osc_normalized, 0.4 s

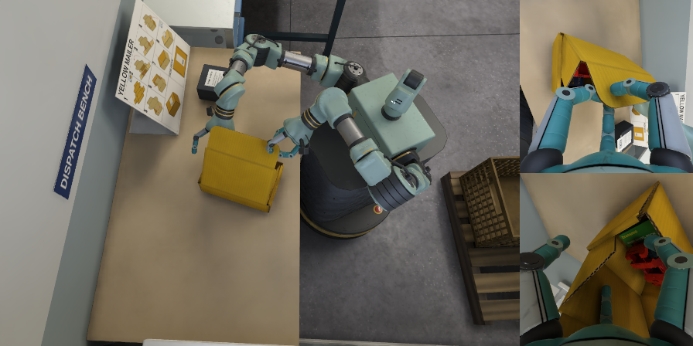R 621 -127 143, 47 40 -79, -83 51 -23, 115, tips 0 -65 147, 57 34 146, -56 32 147. L 461 -15 250, 72 2 -69, 69 2 72, 3, tips 0 15 134, 0 -6 132, -8 0 132. Base. Camera 695 379 1278, -15 -31 -94, -91 41 1

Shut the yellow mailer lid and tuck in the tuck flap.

[-0.195, -0.201, 0.004, 0.005, -0.001, -0.372, -0.69, 0.000, 0.000, 0.000, 0.000, -0.010, 0.000, -0.004, -0.008, -0.003, -0.001, 0.004, -0.001, 0.000, 0.000, 0.000, 0.96, 0.000, 0.000, 0.000, 0.000, 0.000, 0.000, 0.000, 0.000, 0.000, 0.000, 0.000, 0.000]
